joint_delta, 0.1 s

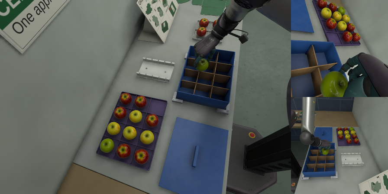R joints 4 64 -49 106 -85 -78 30, 438 -184 141, 2 1 -100, 70 71 2, 36, tips 15 12 125, 15 81 125, 6 45 63, -10 42 56, -22 42 51. Torso joints 868. Base. Camera 451 376 770, 27 -42 -87, -94 -33 -13

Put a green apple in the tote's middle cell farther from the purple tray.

R562514484488473470465485t500513499i501488499m500500500r500500500l500500500
